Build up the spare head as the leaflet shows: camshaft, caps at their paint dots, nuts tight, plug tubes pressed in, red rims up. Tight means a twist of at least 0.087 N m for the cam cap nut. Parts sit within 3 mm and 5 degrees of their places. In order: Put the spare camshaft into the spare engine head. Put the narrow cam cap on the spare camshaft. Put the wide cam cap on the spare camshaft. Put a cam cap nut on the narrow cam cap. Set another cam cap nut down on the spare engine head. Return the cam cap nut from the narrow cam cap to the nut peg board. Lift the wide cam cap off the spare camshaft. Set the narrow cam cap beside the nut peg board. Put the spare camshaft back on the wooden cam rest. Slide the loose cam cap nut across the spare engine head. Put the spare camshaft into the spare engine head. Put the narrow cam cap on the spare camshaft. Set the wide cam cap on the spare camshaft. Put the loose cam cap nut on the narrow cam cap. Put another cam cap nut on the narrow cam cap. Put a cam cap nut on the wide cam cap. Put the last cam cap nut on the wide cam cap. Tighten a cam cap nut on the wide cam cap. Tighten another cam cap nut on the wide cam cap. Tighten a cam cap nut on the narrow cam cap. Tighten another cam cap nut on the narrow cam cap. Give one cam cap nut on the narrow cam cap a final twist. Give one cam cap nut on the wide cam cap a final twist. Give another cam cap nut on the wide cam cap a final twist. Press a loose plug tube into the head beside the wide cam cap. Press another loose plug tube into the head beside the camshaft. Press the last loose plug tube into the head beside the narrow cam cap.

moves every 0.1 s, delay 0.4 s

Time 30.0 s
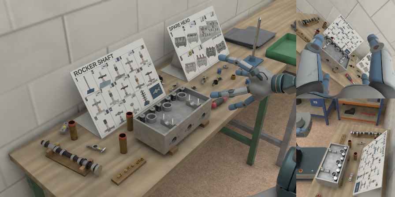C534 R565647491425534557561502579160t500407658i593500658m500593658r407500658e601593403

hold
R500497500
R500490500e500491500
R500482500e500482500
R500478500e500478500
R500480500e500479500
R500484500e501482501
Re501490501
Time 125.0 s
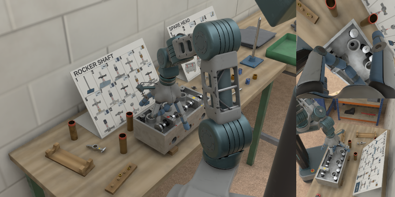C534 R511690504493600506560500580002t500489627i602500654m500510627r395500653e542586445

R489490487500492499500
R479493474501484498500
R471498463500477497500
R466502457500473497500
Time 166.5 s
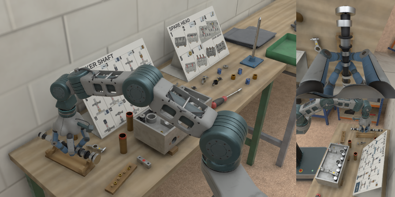C534 R426708472495600496403494476021t500481655i520500655m500520656r480500656e494623448

hold
hold
hold
R501495500
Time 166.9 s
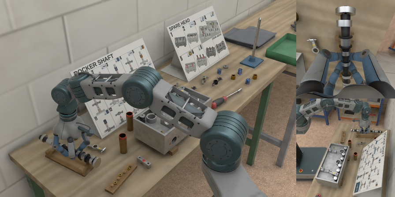C534 R426709472494600496403493477021t500481655i519500655m500520656r480500656e494623448

hold
Rt500517491i472500483m500469479r531500479
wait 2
R500502499501500501500
R501508499502500502500
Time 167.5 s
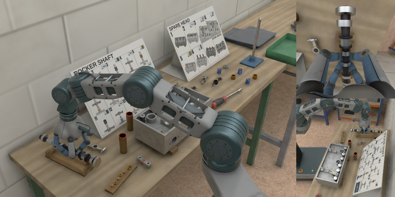C534 R427709472494600496403493477020t500481655i519500655m500520656r480500656e494623448

R501510498502500502500
R501508499502500502500
R501505500
R501504499
R500503499
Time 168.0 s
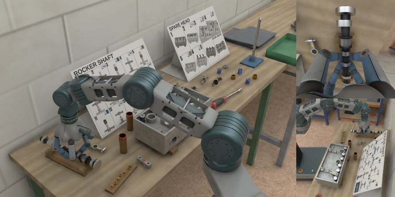C534 R427713472492600498403492477020t500481655i519500655m500520656r481500656e495624448

R500503499
hold
hold
hold
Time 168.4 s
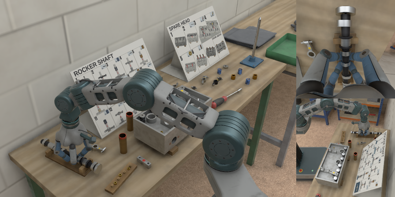C534 R427717472492600499403492477020t500481655i519500655m500520656r481500656e494625447

R500499500500500500500t500508496i486500493m500484491r516500491
Rt500500501i501500500m500501500r500500501
Rt500498500i502500500m500502500r498500500
Rt500496500i504500500m500504500r496500500
Rt500489500i511500500m500511500r488500500
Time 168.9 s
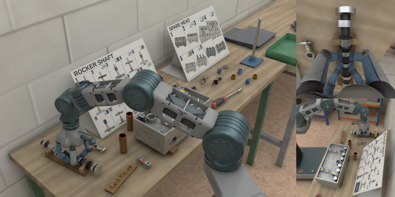C534 R427717472492600499403492477019t500481655i519500655m500519655r481500656e494625448

Rt500484501i515500501m500514501r485500500
Rm500512501r486500500
R501501500t500494501i507500501m500506501r494500500
Ri502500501r499500501
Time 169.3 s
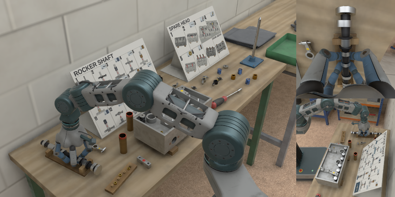C534 R426717472492600499403492477035t500473656i526500656m500527656r473500657e494625448

hold
hold
hold
hold
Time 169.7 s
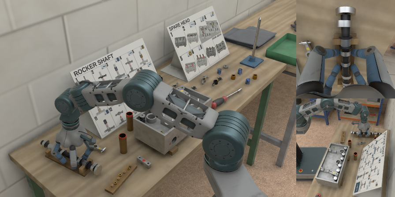C534 R427717472492600499403492477053t500464657i536500657m500536657r464500657e494625448

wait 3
R500500500
hold
hold
R500488500
R500474500
R503459500501501501500e512480496
R509451501503503502500e521475493
R522452504507508506500
R536458505511512511500
